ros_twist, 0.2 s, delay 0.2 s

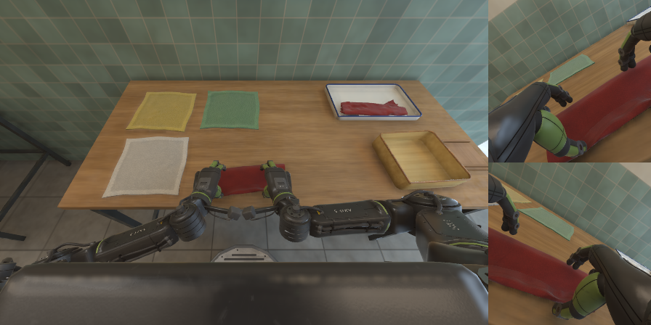R 367 -71 37, 39 15 -91, 92 -1 40, 72, tips 15 4 125, 23 90 125, 6 90 126, -10 40 66, -21 39 60. L 366 78 37, 38 -17 -91, -92 1 -39, 72, tips 15 -4 124, 23 -90 126, 7 -90 125, -10 -40 66, -21 -40 59. Base. Head 0 57. Camera 91 0 586, 54 0 -84, 0 -100 0

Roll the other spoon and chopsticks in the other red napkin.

right_twist: {linear: {x: 0.013, y: -0.004, z: 0.027}, angular: {x: 0.00, y: 0.20, z: 0.08}}
right_gripper: {position: 0.072}
right_thumb: {thumb_x: 0.000, thumb_y: 0.000, thumb_z: 0.000}
right_index: {index_x: 0.000, index_y: 0.000, index_z: 0.000}
right_middle: {middle_x: 0.000, middle_y: 0.000, middle_z: 0.000}
right_ring: {ring_x: 0.000, ring_y: 0.000, ring_z: 0.000}
right_little: {little_x: 0.000, little_y: 0.000, little_z: 0.000}
left_twist: {linear: {x: 0.010, y: 0.000, z: 0.028}, angular: {x: -0.01, y: 0.20, z: 0.07}}
left_gripper: {position: 0.072}
left_thumb: {thumb_x: 0.000, thumb_y: 0.000, thumb_z: 0.000}
left_index: {index_x: 0.000, index_y: 0.000, index_z: 0.000}
left_middle: {middle_x: 0.000, middle_y: 0.000, middle_z: 0.000}
left_ring: {ring_x: 0.000, ring_y: 0.000, ring_z: 0.000}
left_little: {little_x: 0.000, little_y: 0.000, little_z: 0.000}
cmd_vel: {linear: {x: 0.000, y: 0.000}, angular: {z: 0.00}}
head: {pan: 0.00, tilt: 0.00}
